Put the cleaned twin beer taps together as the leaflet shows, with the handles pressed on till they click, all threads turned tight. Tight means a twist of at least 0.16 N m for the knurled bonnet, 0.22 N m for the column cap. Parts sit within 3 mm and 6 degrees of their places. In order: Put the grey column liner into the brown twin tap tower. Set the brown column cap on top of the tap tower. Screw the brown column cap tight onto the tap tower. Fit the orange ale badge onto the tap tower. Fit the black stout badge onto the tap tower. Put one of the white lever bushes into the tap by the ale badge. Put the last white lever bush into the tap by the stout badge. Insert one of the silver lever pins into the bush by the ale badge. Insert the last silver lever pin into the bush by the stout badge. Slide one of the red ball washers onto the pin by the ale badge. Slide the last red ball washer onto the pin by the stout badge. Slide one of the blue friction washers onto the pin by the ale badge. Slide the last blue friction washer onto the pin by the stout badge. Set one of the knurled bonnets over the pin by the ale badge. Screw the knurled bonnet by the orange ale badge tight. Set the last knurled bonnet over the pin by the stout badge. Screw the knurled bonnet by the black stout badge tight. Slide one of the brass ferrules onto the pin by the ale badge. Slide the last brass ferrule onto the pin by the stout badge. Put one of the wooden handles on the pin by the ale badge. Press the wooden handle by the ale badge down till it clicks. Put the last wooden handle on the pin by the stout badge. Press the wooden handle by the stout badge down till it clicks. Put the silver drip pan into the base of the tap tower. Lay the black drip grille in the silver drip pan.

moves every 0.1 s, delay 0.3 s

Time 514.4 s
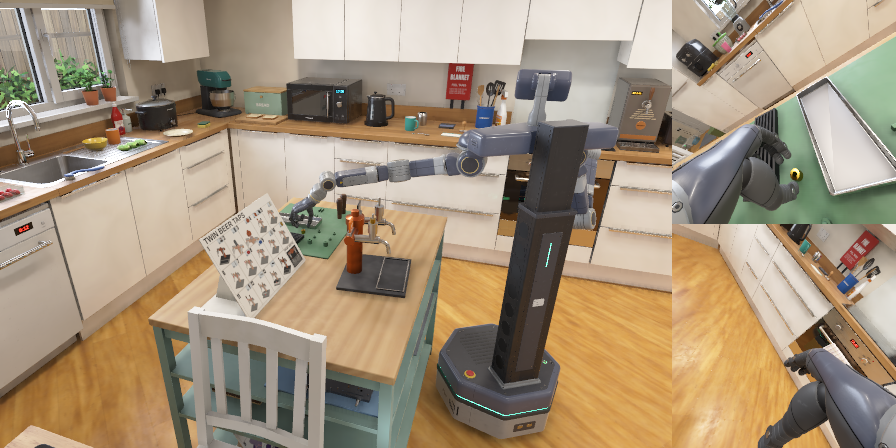C524 R766685766500600500479500598096t515488623i521606624m504606625r487607622l472604602e759692694 L463702701500600500599500489033t515477625i523429626m506429625r490460566l479461559e565643705

L501510499e501501498
hold
L501499500
hold
hold
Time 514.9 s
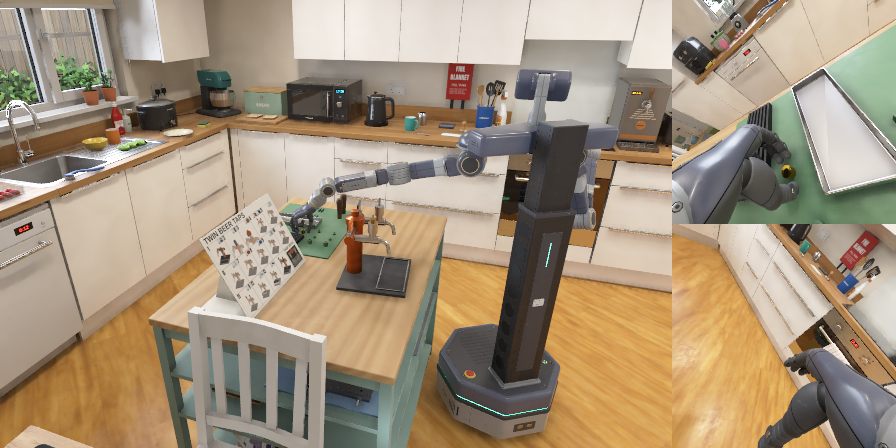C524 R766685766500600500479500598096t515488623i521606624m504606625r487607622l472604602e759692694 L463708701500600500599500490033t515477625i523430626m506429625r490460566l479461559e564644703

Lt500493500i501506500m500505500
hold
Li500506500m500505500
Lt500493500i500506500m500505500
Li500506500m500505500
Lt500493500i500506500m500505500
Lt500493499i500507500m500506500
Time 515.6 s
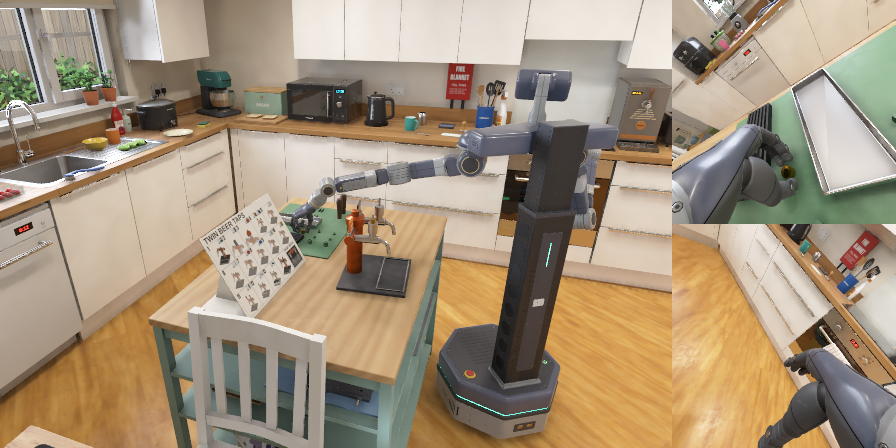C524 R766685766500600500479500598096t515488623i521606624m504606625r487607622l472604602e759692694 L463708701500600500599500490022t515472625i524436626m506434625r490460566l479461559e564644703

Lt500492499i500506500m500506500
Lt500495498i499502499m500501499
Lt501490497i499503498m500502498r500500499l500499499
Lt501486496i498504498m500504497r500500497l500500498
Lt502485495i499506497m500506497l501500497
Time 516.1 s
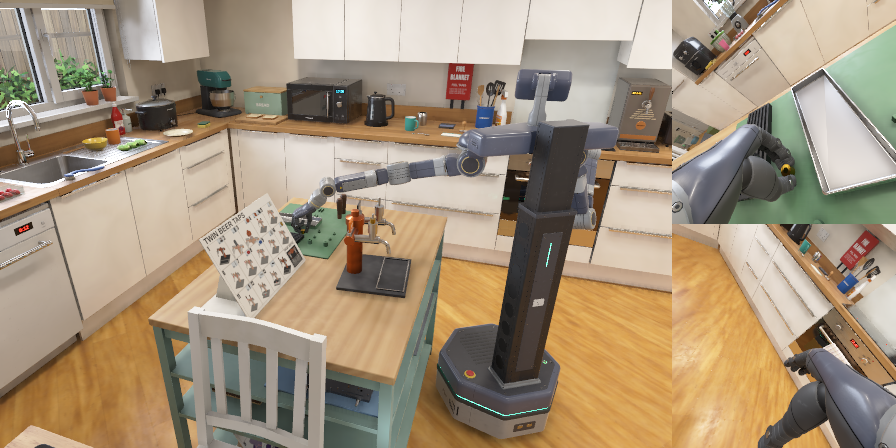C524 R766685766500600500479500598096t515488623i521606624m504606625r487607622l472604602e759692694 L463708701500600500599500490011t515468626i525443626m506441626r490460566l479461559e564644703

Lt502486496r500500497l501500497
Lm499507497r500500497
Lr500500497l501500498
L500498499r500500497l500500498
L501491499
